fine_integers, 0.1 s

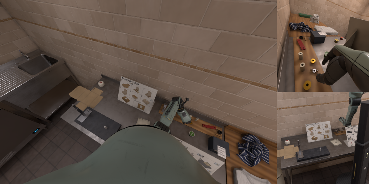R 484 -422 74, 15 -32 -94, -91 -42 -1, 24, tips 19 26 149, 19 86 150, 8 53 90, -13 48 80. Base. Head 6 53. Camera 104 7 963, 60 6 -80, 10 -100 0
48448,-42230,7369,24617,-15702,4533,2419,1944,2615,14860,1937,8622,15036,837,5264,8998,-1331,4844,8014,0,0,0,997,9251

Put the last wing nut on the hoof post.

48338,-42526,6925,25170,-15092,4386,2286,1938,2651,14775,1926,8586,15035,832,5267,9010,-1329,4844,8024,1,0,-3,997,9251
